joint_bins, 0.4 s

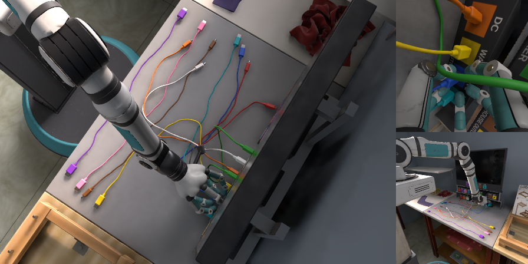R joints 16 83 79 -21 -39 44, 761 -145 51, 83 -1 -56, 45 -59 67, 33, tips 0 -29 147, 23 -11 145, 6 15 140, -20 20 145, -28 -9 147. Torso joints 875. Base. Camera 749 -244 1274, -11 19 -98, 85 53 1

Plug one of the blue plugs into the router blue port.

129 132 132 133 110 121 121 128 128 128 131 129 128 135 135 128 129 130 129 128 128 128 128 128 128 128
